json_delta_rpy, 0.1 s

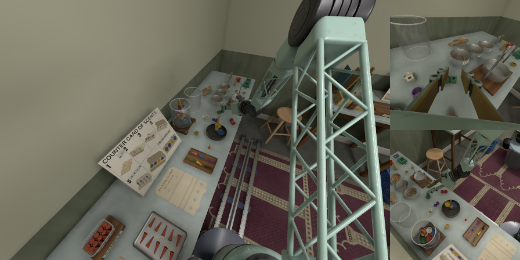R 942 388 90, 55 62 -56, 75 -67 0, 43. Base. Camera 50 244 781, 59 28 -76, 43 -90 0

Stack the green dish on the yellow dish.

{"arm": {"position": {"x": 2.6, "y": 3.1, "z": -9.2}}}
